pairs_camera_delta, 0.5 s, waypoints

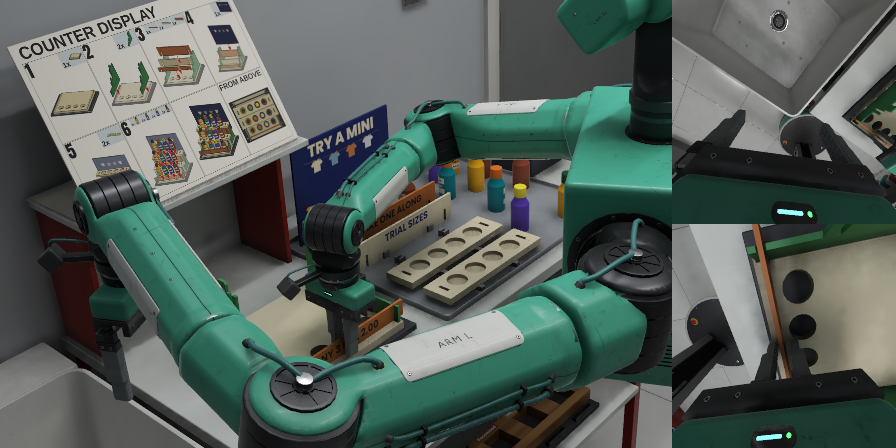R 14 191 1569, 8 88 47, -72 -27 64, 20. L -228 165 1192, 8 88 46, 32 -46 83, 110. Base. Camera 939, -8 -88 -46

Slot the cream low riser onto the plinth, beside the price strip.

R: position x=+0 y=-27 z=-9 rotation rx=+0.0 ry=+0.0 rz=+0.1 | L: position x=+0 y=+0 z=+0 | base forward=+0 left=+0 turn_left=+0.0
